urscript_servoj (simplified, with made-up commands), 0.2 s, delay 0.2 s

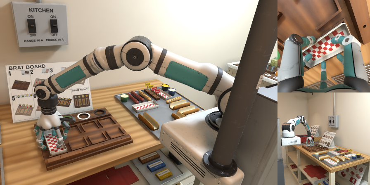R joints -47 66 58 0 55 -43, 537 509 42, 1 0 -100, 0 100 0, 83, tips 0 -50 147, 44 -14 146, 30 41 146, -28 38 146, -44 -14 146. Torso joints 762. Base. Camera -286 631 688, 74 -51 -44, -53 -84 9
servoj([-0.8192, 1.1598, 1.0167, -0.0080, 0.9610, -0.7464])
rq_move(121)
set_thumb([0.000, -0.050, 0.147])
set_index([0.044, -0.014, 0.146])
set_middle([0.030, 0.041, 0.146])
set_ring([-0.028, 0.038, 0.146])
set_little([-0.044, -0.014, 0.146])
set_torso([0.762])
set_base([0.000, 0.000, 0.0000])

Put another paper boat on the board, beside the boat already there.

servoj([-0.8194, 1.1567, 1.0207, -0.0084, 0.9599, -0.7460])
rq_move(126)
set_thumb([0.000, -0.049, 0.147])
set_index([0.045, -0.015, 0.147])
set_middle([0.028, 0.039, 0.146])
set_ring([-0.029, 0.039, 0.146])
set_little([-0.045, -0.015, 0.147])
set_base([0.000, 0.000, 0.0001])
